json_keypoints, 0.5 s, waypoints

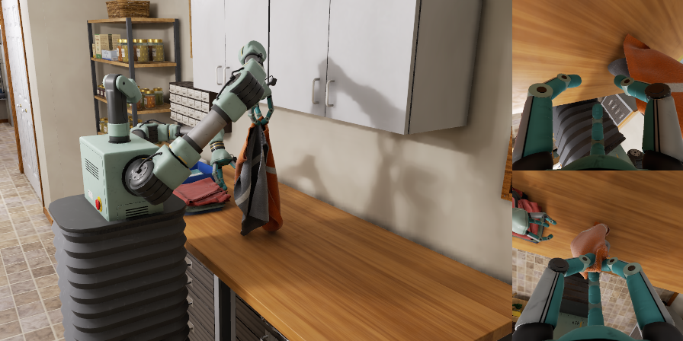R 527 -42 461, 23 8 -97, -23 -96 -14, 7, tips 0 -11 146, 0 9 143, -15 1 144. L 518 196 160, -5 -57 -82, 79 -53 32, 57, tips 0 36 147, 31 -18 147, -32 -18 146. Base. Camera -417 -1452 765, 53 80 -28, 84 -55 1
{"right": {"points": [498.9, -52.4, 577.5, 530.0, -29.1, 463.1, 523.7, -55.4, 459.3], "thumb": [0.0, -11.1, 145.6], "index": [0.4, 8.9, 142.9], "middle": [-14.9, 1.3, 144.4]}, "left": {"points": [524.2, 265.4, 258.4, 548.0, 176.3, 172.6, 487.6, 216.7, 148.1], "thumb": [0.0, 36.4, 146.6], "index": [31.4, -17.8, 146.7], "middle": [-31.5, -18.4, 146.3]}, "base": [0.0, 0.0, 0.000]}

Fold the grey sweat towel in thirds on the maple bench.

{"right": {"points": [503.8, -92.0, 541.0, 530.1, -62.7, 426.8, 524.1, -90.2, 421.9], "thumb": [0.0, 7.9, 134.5], "index": [-14.8, -9.0, 127.4], "middle": [10.7, -5.9, 128.6]}, "left": {"points": [526.9, 244.0, 262.4, 534.7, 157.4, 171.3, 493.7, 215.8, 144.3], "thumb": [0.0, 36.3, 146.6], "index": [32.1, -18.5, 146.7], "middle": [-32.2, -18.9, 146.3]}, "base": [0.0, 0.1, 0.000]}
